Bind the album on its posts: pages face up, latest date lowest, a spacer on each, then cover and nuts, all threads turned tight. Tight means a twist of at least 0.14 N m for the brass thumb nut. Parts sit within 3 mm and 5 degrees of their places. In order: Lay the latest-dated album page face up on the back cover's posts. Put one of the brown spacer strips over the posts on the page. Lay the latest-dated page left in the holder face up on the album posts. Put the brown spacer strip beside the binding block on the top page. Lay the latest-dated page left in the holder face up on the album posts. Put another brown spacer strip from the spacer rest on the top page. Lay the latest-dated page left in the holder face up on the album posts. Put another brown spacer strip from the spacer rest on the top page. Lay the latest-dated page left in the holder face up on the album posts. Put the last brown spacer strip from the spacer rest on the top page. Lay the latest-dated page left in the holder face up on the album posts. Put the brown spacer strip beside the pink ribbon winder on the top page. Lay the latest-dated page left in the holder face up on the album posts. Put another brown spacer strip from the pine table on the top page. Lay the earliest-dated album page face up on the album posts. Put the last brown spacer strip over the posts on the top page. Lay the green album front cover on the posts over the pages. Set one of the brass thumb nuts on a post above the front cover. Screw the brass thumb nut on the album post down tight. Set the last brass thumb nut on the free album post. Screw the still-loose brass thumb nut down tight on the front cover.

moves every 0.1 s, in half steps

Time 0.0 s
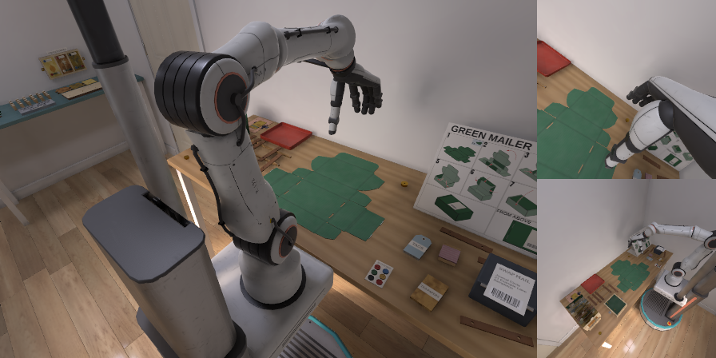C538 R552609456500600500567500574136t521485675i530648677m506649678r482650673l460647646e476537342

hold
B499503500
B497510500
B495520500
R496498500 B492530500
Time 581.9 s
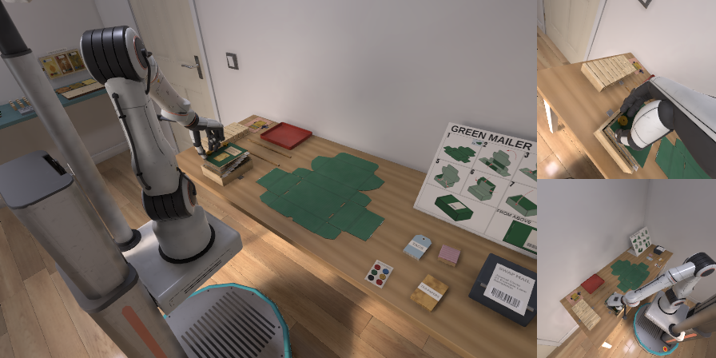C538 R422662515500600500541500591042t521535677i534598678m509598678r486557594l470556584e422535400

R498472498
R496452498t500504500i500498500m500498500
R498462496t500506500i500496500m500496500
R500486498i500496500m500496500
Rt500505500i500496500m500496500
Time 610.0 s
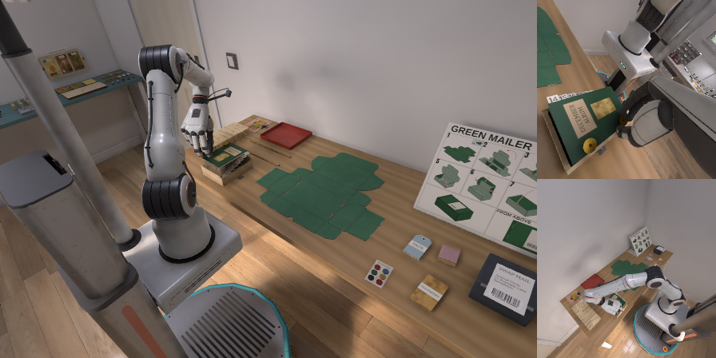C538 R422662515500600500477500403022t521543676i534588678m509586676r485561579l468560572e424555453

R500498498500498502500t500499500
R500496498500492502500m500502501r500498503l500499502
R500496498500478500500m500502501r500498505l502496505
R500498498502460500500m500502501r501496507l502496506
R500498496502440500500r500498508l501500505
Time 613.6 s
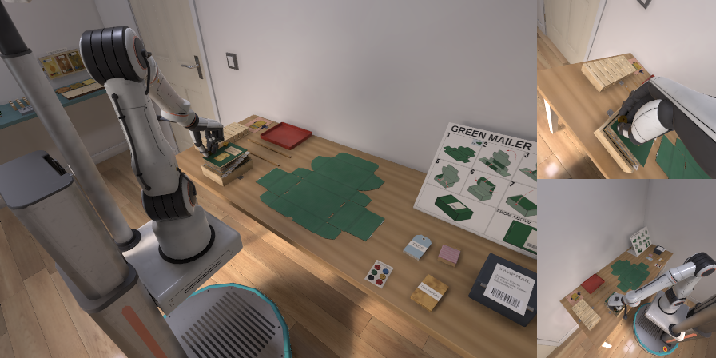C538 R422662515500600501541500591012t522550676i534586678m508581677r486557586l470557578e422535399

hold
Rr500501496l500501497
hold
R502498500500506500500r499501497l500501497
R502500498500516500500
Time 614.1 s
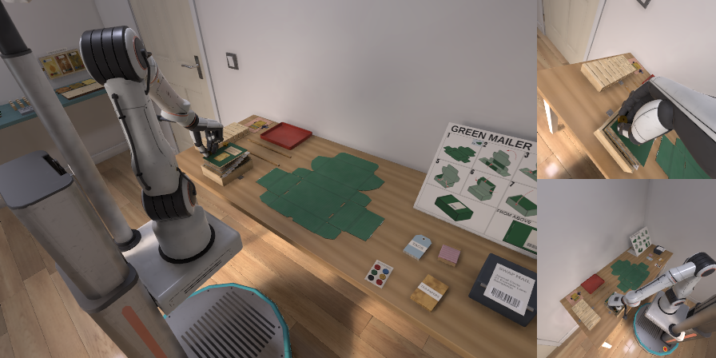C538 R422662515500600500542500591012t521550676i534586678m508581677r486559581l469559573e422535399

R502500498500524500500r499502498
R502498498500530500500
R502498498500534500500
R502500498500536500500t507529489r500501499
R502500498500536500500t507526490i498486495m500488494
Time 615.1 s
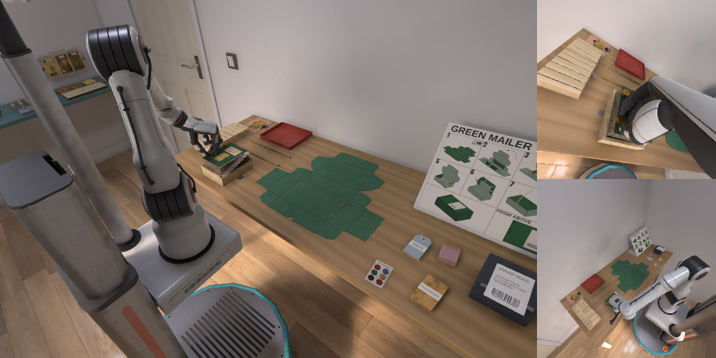C538 R422662514500600501586500550009t517552675i534586678m509577675r486561579l469559572e419536411

R502498500500536500500t512529489
R502498500498536500500m499493497
R502498500498530502500
R500498504500520502500t515528489i497482493m500498500
R501498506500514500500t515525490m500498499
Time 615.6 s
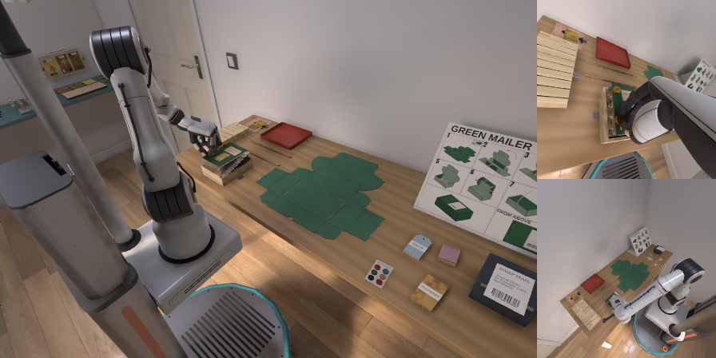C538 R422662514499600501597500524003t516555674i534586678m508572673r486561579l469559572e416538418

R502500500500496500500
hold
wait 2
Rt515523491i496481493
hold
R502500500500500500500
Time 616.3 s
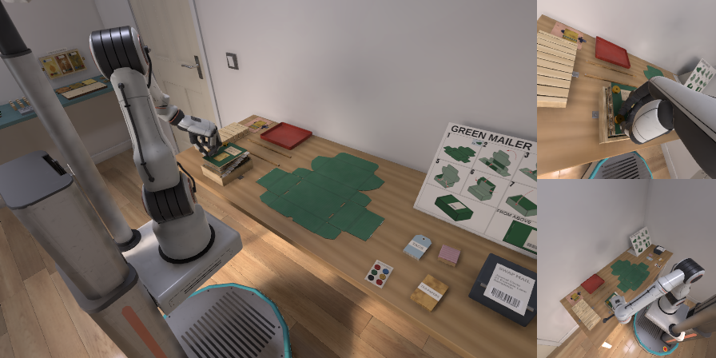C538 R422662513500600501597500525002t517555674i534586678m508572673r486561579l469559572e416538418

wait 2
Rt515523491
Rt512519493i497484494
Rt505507498i499494498m500499500
Rt500499500i500501500m500501500
Rt500499500i500501500m500502500
Rt501499500i500502500m500503500
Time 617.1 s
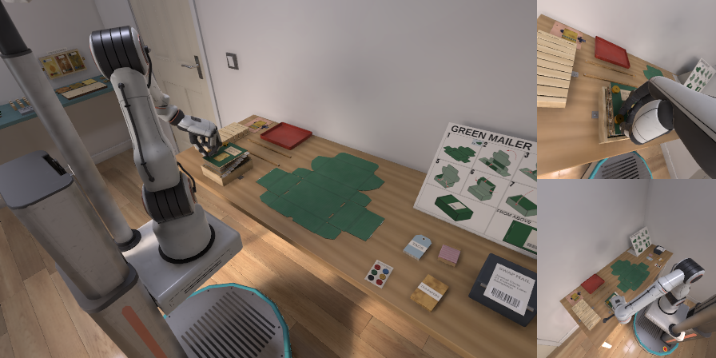C538 R422662513500600500597500525006t517553675i534588678m508572673r486561579l469559572e416538418

Rt502498500i500502500m500503500
Rt502494500i500505500m500507501r500499501l500499501
Rt504485501i500510500m501516503r501498506l500498505
Rt505483502i500510500m501517504
Rt503488501i499508500m501513503r500498509l501498508
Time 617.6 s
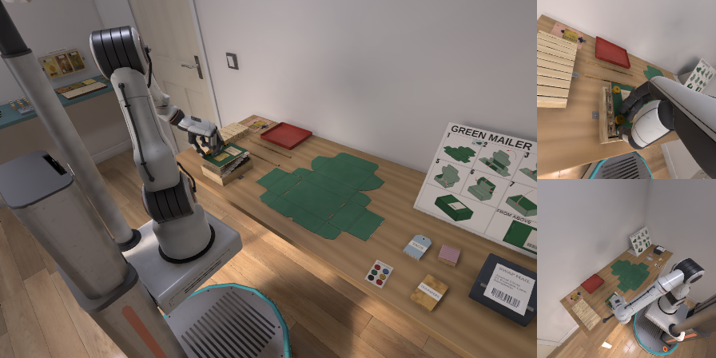C538 R422662513500600501597500525032t520540676i534597678m509588676r487559584l469557576e416538418

Rt501497501m500507502l501499505
Ri500501500r499499506l500501504
Ri500499500m500502501l500500502
R500496500r500500503l501499503
R500496502r500500502
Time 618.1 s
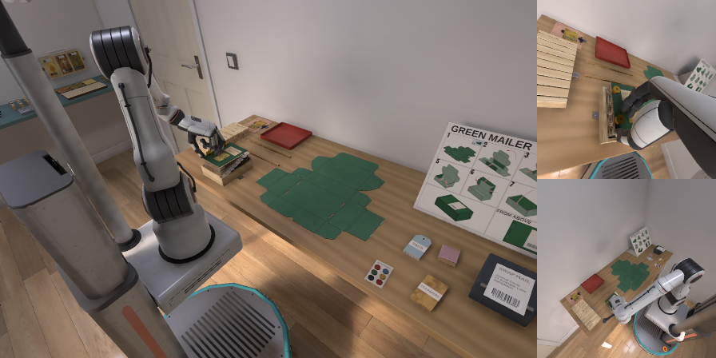C538 R422662513500600501597500525040t521536677i533600678m509596678r486557592l469556583e416538418

R500496502i500499500r500500502
Ri500498500
Ri500497500
hold
hold
R500500500500482500500
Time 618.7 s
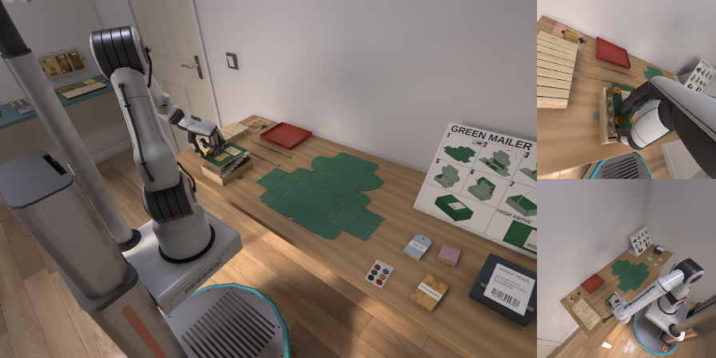C538 R422662514500600500597500525038t522536677i533596678m509596678r486557594l470556584e416538418

R500500502500460500500
R500498504500444500500
R500498504500432500500
R500498500502426500500
R502498498502428500500
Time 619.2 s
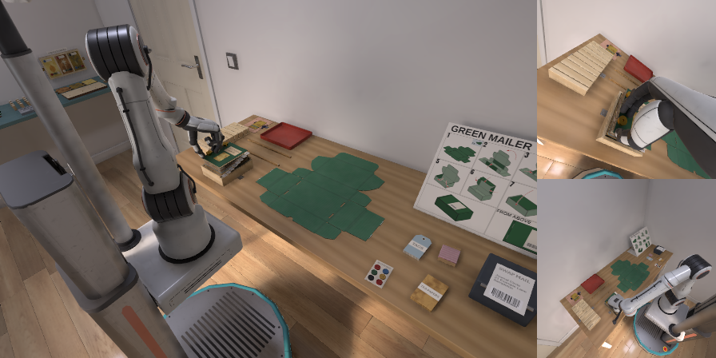C538 R422662515500600499570501571038t521536677i533596678m509596678r486557594l470556584e421535406

R502498496502438500500
R502498498502454502500
R502498498502474502500
Rm500501500
hold
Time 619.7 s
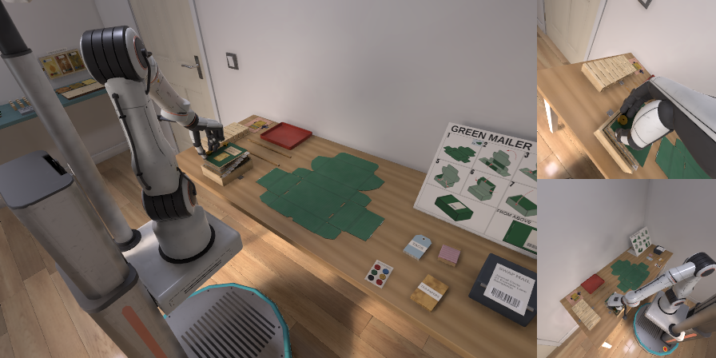C538 R422662515500600500541500591039t521536677i533596678m509596678r486557594l470556584e422535400

hold
R500498500t500502500m500499500
R500500502t500506499i500498500m500497499r500500498l500500499
Rt500505500i500496500m500495500r499500500l500500501
Rt500504500r500500501
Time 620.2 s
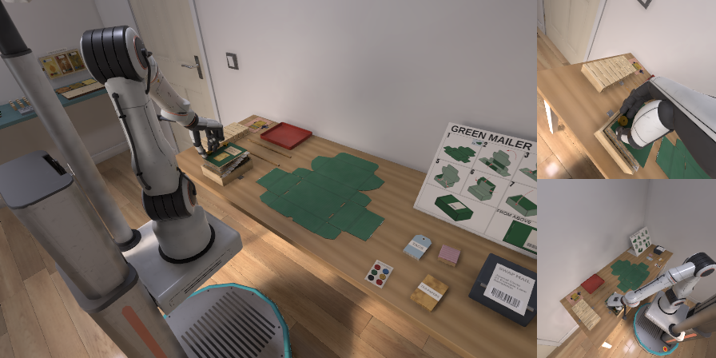C538 R422662515500600500541500591032t522540676i533593678m509593677r486557593l470556584e422535400

Rt500503500i500496500m500496500r500500501
Rt500504500i500496500m500495500
Rt500504500i500496500
Ri500496500m500496500
Rt499504500i500496500m500496500
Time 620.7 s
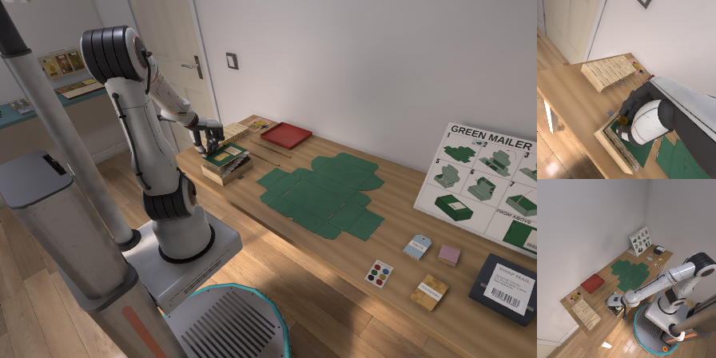C538 R422662515500600500541500591021t522545677i533588678m509586678r486557594l470556585e422535400

Rt499504500i500496500m500496500
Rt499504500i500496500m500496500
Rt499500500i500501500m500495500
Rt501511497i499495498m500496498r500500498l501500498
Rt502523492i498490496m499491495r500500496l501500496
Rt503533488i498484495m499487493r500500496
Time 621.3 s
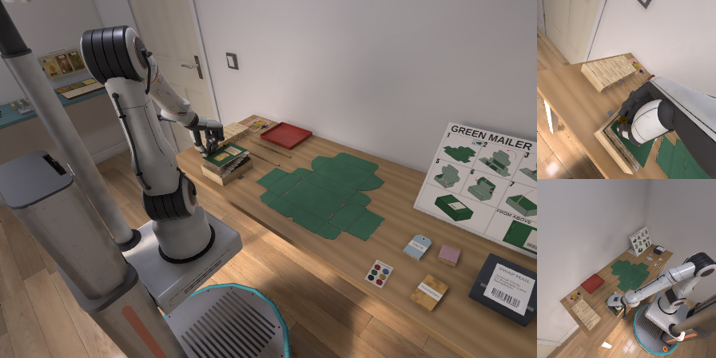C538 R422662515500600500541500591014t522549676i533585677m509582677r486557591l470556582e422535400

Rt503531488r500500496l501501496
Ri497485495m499487494r500500496l501501496
Rr500500496
Rr500501496l500501497
Rr500501496l500501497
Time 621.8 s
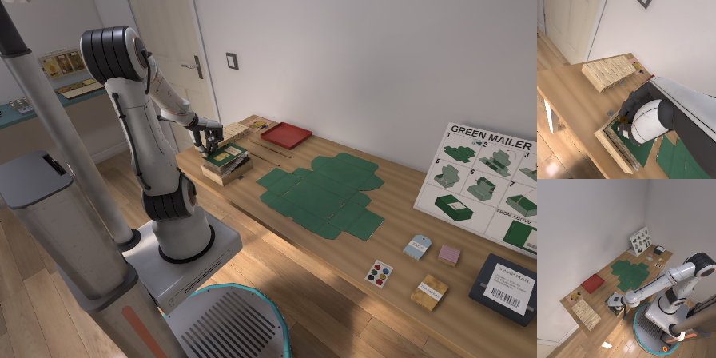C538 R422662515500600500541500591012t521550676i534584678m508582677r486557585l470557577e422535400

hold
Rr500501496l500501497
hold
hold
R502498500500502500500r499502498l500501498
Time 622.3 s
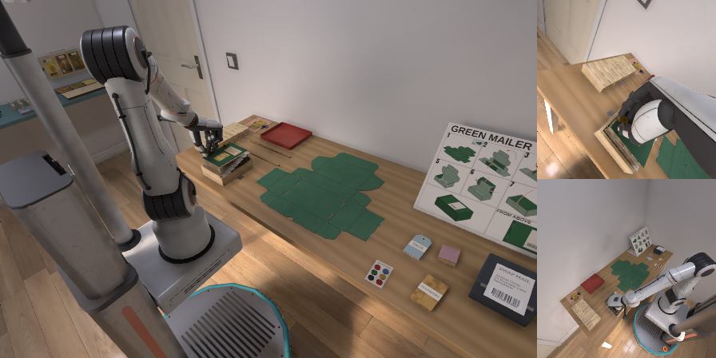C538 R422662515500600500541500591012t521550676i534584678m508582677r486558581l469559573e422535400

R502498500500508500500
R502498500500514500500
R502498500500518500500
R502498500500518500500
R502498500500518500500
